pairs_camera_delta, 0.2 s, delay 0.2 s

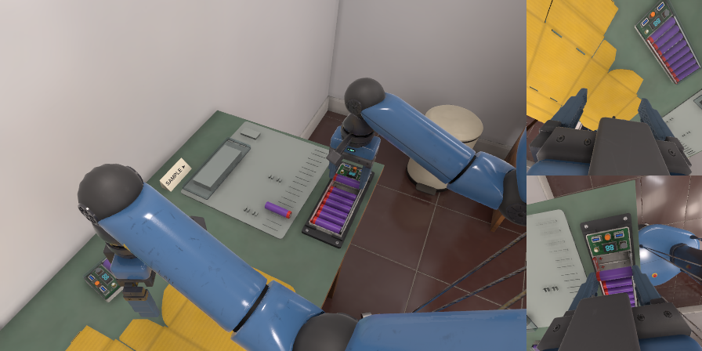R 200 2 876, 3 67 74, 88 33 -34, 63. L -178 174 619, 3 68 74, 2 -74 68, 94. Camera 717, -3 -67 -74

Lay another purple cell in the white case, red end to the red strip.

R: position x=+0 y=+2 z=+3 rotation rx=+0.0 ry=+0.1 rz=+0.1 grip=-6 | L: position x=+0 y=+0 z=+0
